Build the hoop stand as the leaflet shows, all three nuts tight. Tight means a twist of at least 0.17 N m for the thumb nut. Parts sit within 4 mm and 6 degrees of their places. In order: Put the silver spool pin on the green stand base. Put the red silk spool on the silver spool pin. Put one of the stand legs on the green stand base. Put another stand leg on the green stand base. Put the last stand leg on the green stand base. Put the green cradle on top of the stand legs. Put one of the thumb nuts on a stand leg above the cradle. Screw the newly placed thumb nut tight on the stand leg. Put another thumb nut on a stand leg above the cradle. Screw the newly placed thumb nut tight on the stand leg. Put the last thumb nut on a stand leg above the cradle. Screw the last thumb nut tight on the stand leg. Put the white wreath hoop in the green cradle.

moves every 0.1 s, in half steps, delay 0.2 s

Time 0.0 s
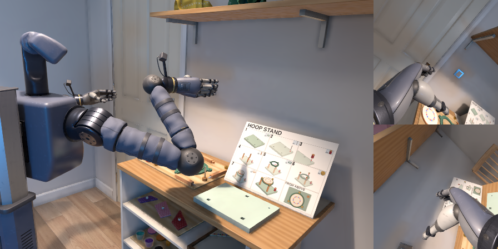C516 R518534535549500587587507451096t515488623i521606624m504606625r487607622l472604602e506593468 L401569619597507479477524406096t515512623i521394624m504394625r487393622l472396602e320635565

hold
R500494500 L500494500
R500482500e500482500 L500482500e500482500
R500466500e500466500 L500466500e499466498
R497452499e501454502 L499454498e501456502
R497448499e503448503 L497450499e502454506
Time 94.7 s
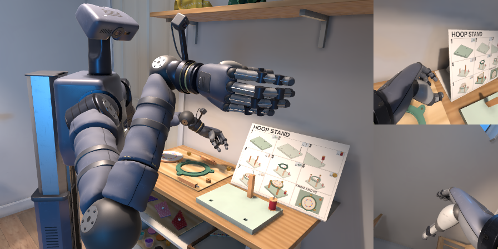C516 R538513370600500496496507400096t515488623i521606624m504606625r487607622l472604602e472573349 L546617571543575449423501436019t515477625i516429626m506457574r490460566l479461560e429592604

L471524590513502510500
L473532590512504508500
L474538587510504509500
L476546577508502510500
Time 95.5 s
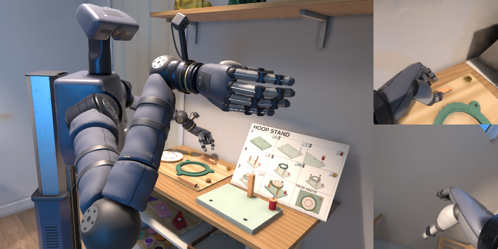C516 R538513370600500496496507400096t515488623i521606624m504606625r487607622l472604602e472573349 L535633606531586459421500439019t515477625i516429626m506457574r490460566l479461560e422571613

L502524499
L502512499
hold
hold
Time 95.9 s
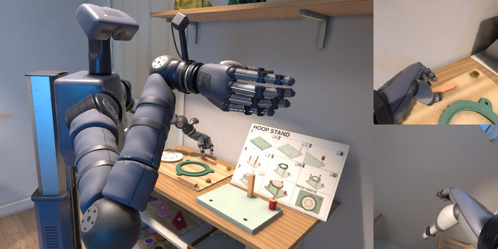C516 R538513370600500496496507400096t515488623i521606624m504606625r487607622l472604602e472573349 L535639607531587461421500439019t515477625i516429626m506457574r490460566l479461560e423575611

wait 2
L502512495500502500500t500494500i499507500
L502524490
L505528491i500507500
L506528493t500495500i501508500
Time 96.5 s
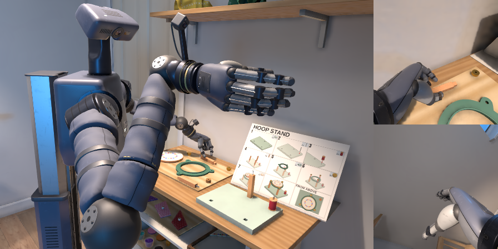C516 R538513370600500496496507400096t515488623i521606624m504606625r487607622l472604602e472573349 L535641606530587460420500439015t515474625i515432626m506457574r490460566l479461560e423576611

L504522494t500496500i501507500
L502514495t500495500i501508500
Lt500497499i500506498
Lt501490497i502512496m500500499r500500498l500500498
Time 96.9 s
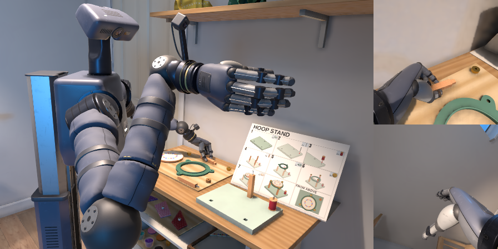C516 R538513370600500496496507400096t515488623i521606624m504606625r487607622l472604602e472573349 L536646605530587460420500440006t515469625i516439627m506457574r490460566l479461560e424583609

L500504500t502484494i503517493m500500497r500500497l500500497
Lt501482494i503518493r500500497l501500497
Li503518493m500500497r500500497l501500497
Lm500500497r500500497
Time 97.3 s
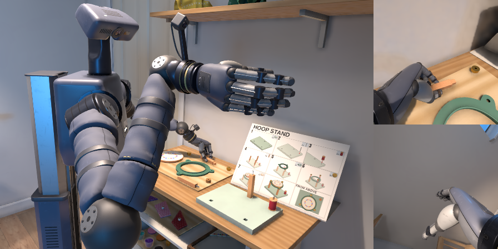C516 R538513370600500496496507400096t515488623i521606624m504606625r487607622l472604602e472573349 L536646605530587460420500440005t515469624i516441626m506457572r490460564l479461558e424583609

Lt501482494m500500497r500500497l500500498
Lm500500497r500500497l500500498
hold
L501498502m500500497r500499497l500499498
